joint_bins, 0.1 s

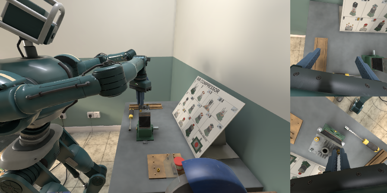R joints 100 -4 -92 72 -79 90 -149, 440 102 178, 0 0 -100, -72 70 0, 9. L joints 91 72 -78 116 -101 76 35, 490 309 212, 49 -9 -87, -18 -98 0, 98. Torso joints 393. Base. Camera 432 -598 497, 4 92 -38, 100 -5 -1

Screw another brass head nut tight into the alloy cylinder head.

129 128 127 128 129 127 145 14 128 128 128 128 128 128 128 228 128 128 128 128
